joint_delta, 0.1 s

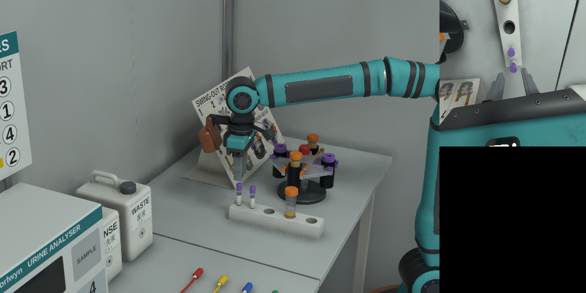R joints -34 -3 101 0 82 19, 531 311 979, 0 0 -100, -26 97 0, 36. Camera -252 1646 1730, 49 -77 -40, -84 -54 1

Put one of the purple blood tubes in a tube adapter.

R499501499502498501500
